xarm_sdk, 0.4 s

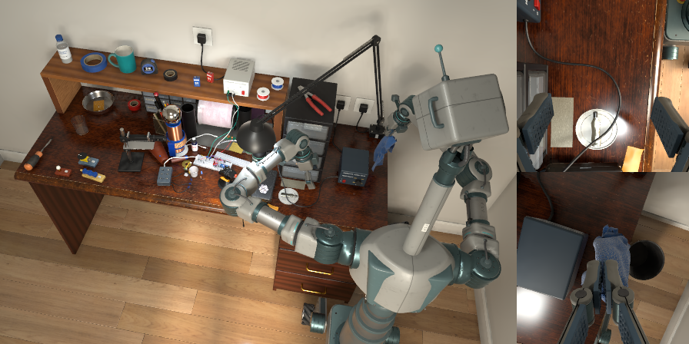R 664 18 239, 30 12 -95, 34 -94 -1, 2. L 429 297 161, 0 -39 -92, -100 -1 0, 91. Base. Camera -686 367 1560, 62 8 -78, 17 -98 3
right.set_servo_cartesian([663.9, 18.2, 238.5, -179.6, -18.7, 20.0])
right.set_gripper_position(17)
left.set_servo_cartesian([429.4, 296.5, 161.0, 179.9, -22.7, -89.5])
left.set_gripper_position(804)
base.move(0.0, 0.0, 0.0)

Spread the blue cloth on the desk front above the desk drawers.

right.set_servo_cartesian([604.8, 24.1, 260.6, -180.3, -14.8, 38.4])
right.set_gripper_position(36)
left.set_servo_cartesian([429.6, 296.3, 160.7, 179.9, -22.6, -89.5])
base.move(-0.1, 0.2, 0.0)
